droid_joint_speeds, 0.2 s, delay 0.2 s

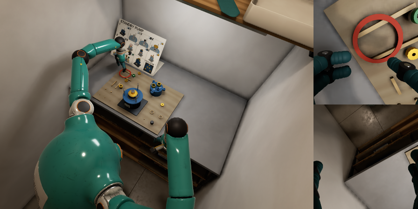R joints -5 140 77 104 -39 104 154, 325 -180 358, 0 0 -100, 0 100 0, 126, tips 0 -75 146, 12 74 147, -12 74 147. L joints 95 101 -84 66 -71 80 -105, 466 632 69, 1 -1 -100, -2 -100 1, 50, tips 0 40 140, 12 -27 131, -12 -27 131. Torso joints 400. Base. Camera 72 -377 1145, 36 45 -82, 87 -49 11

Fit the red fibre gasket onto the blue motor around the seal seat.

[0.00, 0.00, 0.00, 0.01, 0.00, 0.00, 0.00, 0.00, 0.000, 0.000, 0.000, 0.000, 0.000, 0.000, 0.000, 0.000, 0.000, 0.10, 0.01, -0.18, -0.04, 0.05, -0.04, 0.77, 0.78, 0.000, -0.016, 0.000, 0.000, 0.021, 0.001, 0.000, 0.007, 0.001, 0.001, 0.000, 0.000, 0.00]
